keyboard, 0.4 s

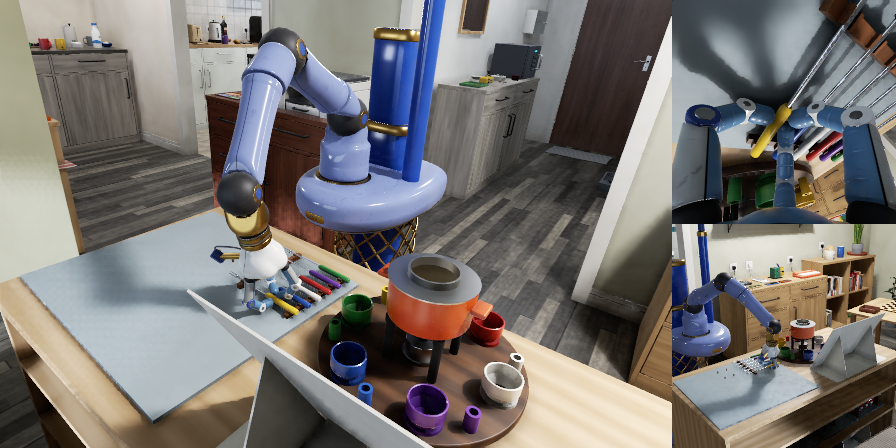R -90 513 704, 22 96 18, 63 -28 73, 11, tips 0 -19 133, 12 7 132, -6 5 133. Base. Camera 531, 2 44 90, 100 -6 0

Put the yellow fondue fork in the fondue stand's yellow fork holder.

> r11 x11 thumb 0 10 -6 index -10 -7 -9 middle 11 -6 -11
